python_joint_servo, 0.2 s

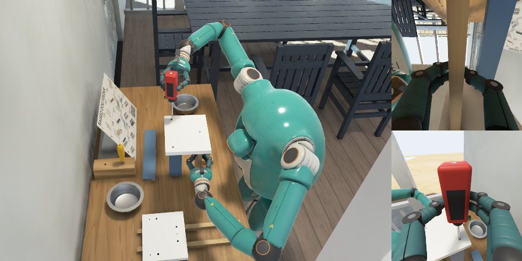R joints 112 110 -82 131 -13 22 -143, 401 -148 525, 46 87 -17, 88 -47 1, 35, tips 0 -26 145, 12 26 147, -12 26 146. L joints 53 56 -64 117 -19 32 -13, 312 -37 232, -19 -98 -2, 98 -19 3, 11, tips 0 14 145, 12 -14 146, -12 -13 146. Torso joints 475. Base. Camera 619 884 1283, -22 -70 -68, -96 27 4
right.servo_j([1.960, 1.926, -1.438, 2.289, -0.230, 0.384, -2.491])
right.gripper.move(0.035)
right.move_thumb(0.000, -0.026, 0.145)
right.move_index(0.012, 0.026, 0.147)
right.move_middle(-0.012, 0.026, 0.146)
left.servo_j([0.924, 0.983, -1.117, 2.041, -0.339, 0.552, -0.231])
left.gripper.move(0.011)
left.move_thumb(0.000, 0.014, 0.145)
left.move_index(0.012, -0.014, 0.146)
left.move_middle(-0.012, -0.013, 0.146)
torso.move(0.475)
base.move(0.000, 0.000, 0.000)

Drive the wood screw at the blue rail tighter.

right.servo_j([1.955, 1.926, -1.442, 2.292, -0.220, 0.380, -2.508])
right.gripper.move(0.020)
right.move_thumb(0.000, 0.012, 0.125)
right.move_index(0.012, -0.007, 0.133)
right.move_middle(-0.012, -0.005, 0.134)
left.servo_j([0.924, 0.984, -1.117, 2.043, -0.339, 0.551, -0.231])
left.gripper.move(0.000)
left.move_thumb(0.000, -0.022, 0.121)
left.move_index(0.012, 0.016, 0.129)
left.move_middle(-0.012, 0.014, 0.132)
